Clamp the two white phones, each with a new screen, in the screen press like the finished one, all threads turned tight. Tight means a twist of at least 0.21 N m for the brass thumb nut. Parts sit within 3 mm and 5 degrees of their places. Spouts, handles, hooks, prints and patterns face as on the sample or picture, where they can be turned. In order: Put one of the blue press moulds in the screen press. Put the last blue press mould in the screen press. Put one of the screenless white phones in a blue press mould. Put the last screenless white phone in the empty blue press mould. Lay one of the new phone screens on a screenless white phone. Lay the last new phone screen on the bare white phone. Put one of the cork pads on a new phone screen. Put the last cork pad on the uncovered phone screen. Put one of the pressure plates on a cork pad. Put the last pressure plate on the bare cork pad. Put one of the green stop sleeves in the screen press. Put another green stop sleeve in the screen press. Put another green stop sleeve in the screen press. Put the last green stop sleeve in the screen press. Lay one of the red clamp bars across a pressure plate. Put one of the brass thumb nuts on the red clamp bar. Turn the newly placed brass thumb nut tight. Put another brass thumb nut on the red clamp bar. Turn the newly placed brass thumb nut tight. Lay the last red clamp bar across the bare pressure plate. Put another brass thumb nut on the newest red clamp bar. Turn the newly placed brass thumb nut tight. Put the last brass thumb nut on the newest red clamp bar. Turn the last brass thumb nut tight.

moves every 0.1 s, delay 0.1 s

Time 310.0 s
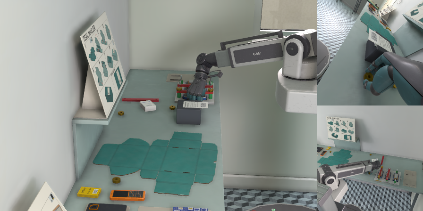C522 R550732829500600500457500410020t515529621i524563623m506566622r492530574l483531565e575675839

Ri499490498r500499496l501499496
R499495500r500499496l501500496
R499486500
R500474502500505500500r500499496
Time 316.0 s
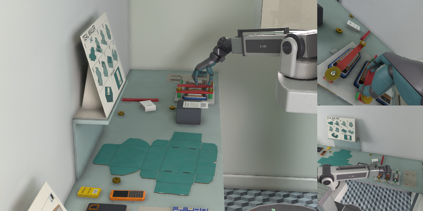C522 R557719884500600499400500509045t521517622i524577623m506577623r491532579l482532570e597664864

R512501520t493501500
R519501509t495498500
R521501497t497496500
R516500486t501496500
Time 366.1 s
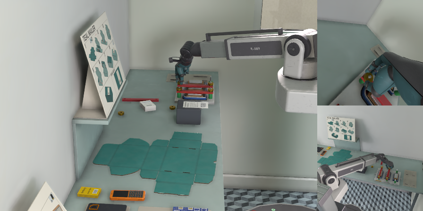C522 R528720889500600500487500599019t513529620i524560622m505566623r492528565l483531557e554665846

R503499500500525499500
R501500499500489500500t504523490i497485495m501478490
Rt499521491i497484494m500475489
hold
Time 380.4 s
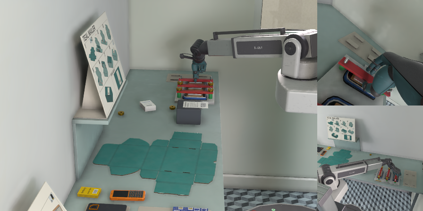C522 R551723912499600500512500599031t514524622i524570623m506570623r492529572l483530563e567668865

Rr500501503l500501503
Rr500501503l500501502
Rl500501502
Rl500501504
hold
R499499499
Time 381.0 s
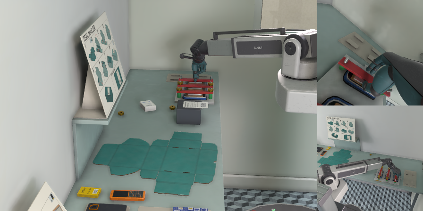C522 R551723912499600500512500599030t515525622i524570623m506570623r491531578l482532569e567668865

R499493499500498500500
R498485499500495500500t500499500i500501500m500501500
R494480495499486500500t500496500i500504500m500505500
R489479489500477500500t500494500i500506500m500506500
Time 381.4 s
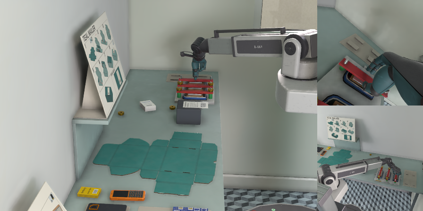C522 R551719911499600500507500600031t515524622i524570623m506570623r491532578l482532570e568665864

R485483484500471500500
R483489482500468500500
R481494481500466500500
R481498481500466501500
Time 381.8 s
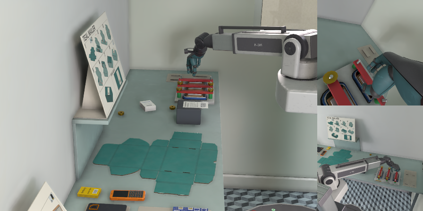C522 R544712904500600500459500591042t514519622i524576623m506576623r491532578l482532570e574659861

R482500481500466501500
R482501481499466500500
R482502481499466500500
R481504481500467501500
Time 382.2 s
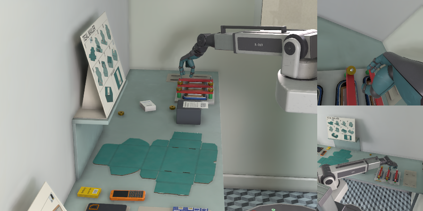C522 R537712897500600500425500566042t514519622i524576623m506576623r491532578l482532570e575658861

R482508481500468501500
R483512482499470501500
R488514488499477500500
R493515494499485500500
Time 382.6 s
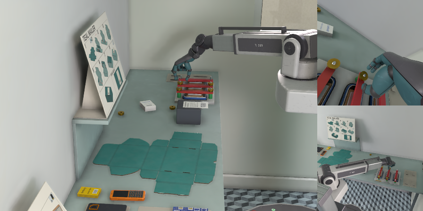C522 R530716889500600500403500526042t514519622i524576623m506576623r491532578l482532570e573662866

R497510497499492500500
R498504499
hold
hold
R500502500500499500500t501504500i500499500m500498500
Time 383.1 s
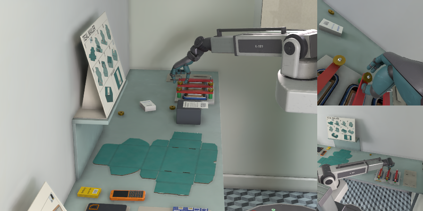C522 R529719889500600500402500519042t514519622i524576623m506576623r491532578l482532570e572664868

R500503500t501507500i500495500m500495500
R499503500m500495500
Rt500506500i500495500m500495500
Rt500505500i500495500m500495500
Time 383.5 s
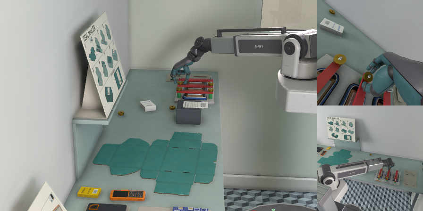C522 R529720889500600500402500518033t515524622i524572623m506572623r491532578l482532570e572665868

Rt499500500i500495500m500495500
Ri500495500m500495500
Rt500499499i500495500m500494500
R499500500500503500500i500495500m500499500
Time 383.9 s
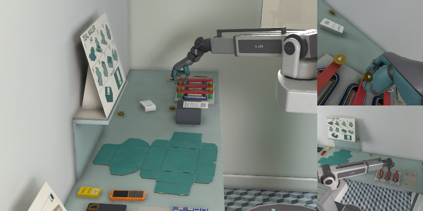C522 R529720889500600500402500518026t515525623i524566623m506566623r491532578l482532570e572665868

R499500500500515500500i500494499
R500500500500528499500t501507498i499497499m500495498
R499500499501534499500t502519495i498492498m500489496r500499496l501500498
R499500500501536500500t503529489i497486496m499483493l502499496
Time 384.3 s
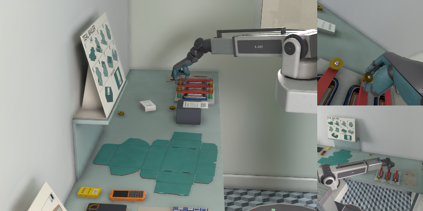C522 R529720889500600499410501543023t515527621i524563623m506566623r491531578l482532570e570665860

R499500501501537500500t503529488i498484496m499481492r500499496
R500500501501537500500t505529488i498486496r500499496l502499496
R500500502501537499500t509529488i498488496m499480491r500499496l501499496
R501500502500535499500t512529487i497491497m498479490r500499496l501499496
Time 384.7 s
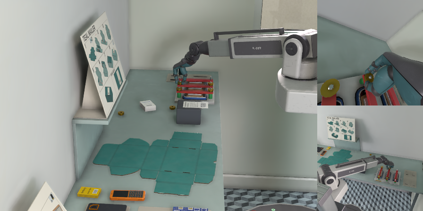C522 R528720888499600500438500578018t509529621i524558622m507566624r492530575l483531566e566665852

R502499502500527500500t516530487m497478490r500499496l501499496
R500500500500492500500t518530487m496477490r500499496l501500497
hold
Rt519530486m497477489r500499496l500500498
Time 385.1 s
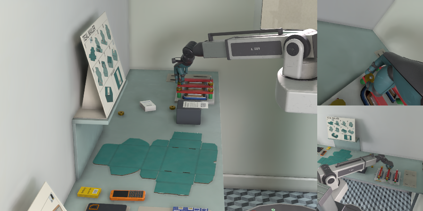C522 R528720888499600500459500591018t506529621i523557622m508567624r492529570l484530561e561665848

hold
Rm499478490r500500496l500501498
R500500501t511521493i499493498m502486495r500500498l500501500
Rt502505499i499498499m501497499r500500501l500500501
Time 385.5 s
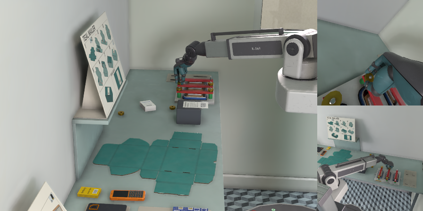C522 R528720888499600500452500588019t511529621i524559622m503566623r492528567l483530558e563665849

Rt499499500i499499500m501501500
Rt499499500i499500500m500501500
Rt500499500i499500500m501501500
R500500500i499500500m500502500
Rt501497500i499503501m500504500
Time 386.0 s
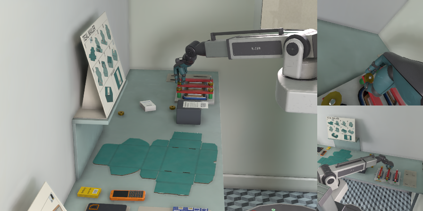C522 R528720888499600500452500588024t509526622i524561623m505568624r492528568l483530559e562665849

Rt503495500i500511500m500507499r500501503l500500502
Rt505493500i500515500m501508499l500501508
Ri500516499m501505499
R499500500t503498500i500507499m501501499r500501503l500501505
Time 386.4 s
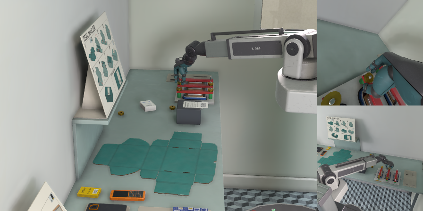C522 R528720888499600500452500588041t513520622i523575624m506576623r492529572l483530564e563665849

Ri500500499m501499500r499501503
Rr499501503l500501502
Rt501501500r499501503l500501502
Rr500501503l500501502
Rl500501502
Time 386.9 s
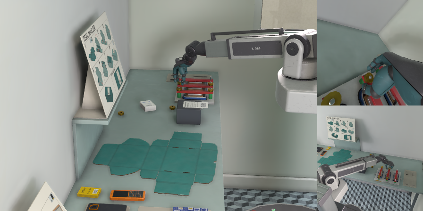C522 R528720888499600500452500588041t514520622i523575623m506576623r491531576l482531567e562665849

Rl500501502
Rl500501503
hold
R499497500
R499489500
R497481497t500499500i500501500m500501500
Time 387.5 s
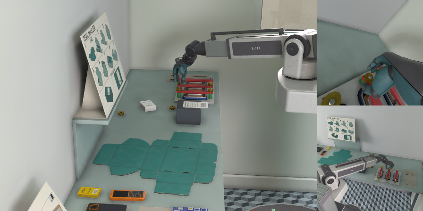C522 R528719888499600500452500588040t515520622i523575623m507576623r491531578l482532570e562664849

R489474489
R480474479
R470480469500499500500
R464489463
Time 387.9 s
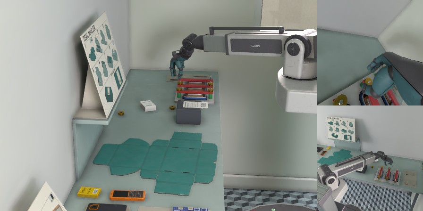C522 R521708881499600500452500588042t515519622i523576623m507576623r491531578l482532570e557655842

R462495460500498500500
R462498460
R462500460500498500500
R462500461500498500500
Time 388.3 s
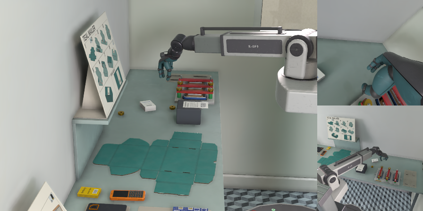C522 R505707864500600500450499587042t515519622i523576623m507576623r491531578l482532570e543654829

R462501460
R461500460499498500500
R462500460
R462500461500498500500
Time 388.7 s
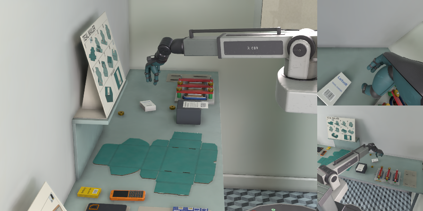C522 R491707849500600500448500586042t515519622i523576623m507576623r491531578l482532570e533654819

R462501461500498500500
R462501460499498500500
R463502460499498500500
R463505461500498500500
